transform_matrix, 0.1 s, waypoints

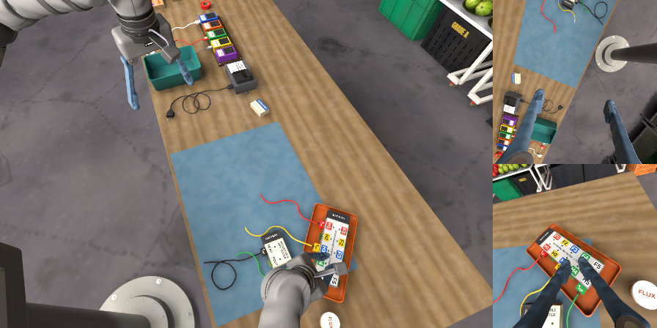R 766 -198 79, 66 7 -75, 0 -99 -10, 16. L 549 275 410, -3 3 -100, -99 -12 2, 124. Camera 515 -240 871, 22 46 -86, 89 -46 -2
right matrix: 0.751 -0.001 0.660 0.766 -0.067 -0.995 0.074 -0.198 0.657 -0.100 -0.748 0.079; gripper: 0.016
left matrix: 0.122 -0.992 -0.028 0.549 -0.992 -0.123 0.034 0.275 -0.037 0.024 -0.999 0.410; gripper: 0.124

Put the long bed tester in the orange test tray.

right matrix: 0.746 -0.343 0.571 0.738 -0.319 -0.936 -0.145 -0.214 0.584 -0.074 -0.808 0.073; gripper: 0.015
left matrix: 0.121 -0.992 -0.029 0.550 -0.991 -0.122 0.047 0.275 -0.050 0.023 -0.998 0.411
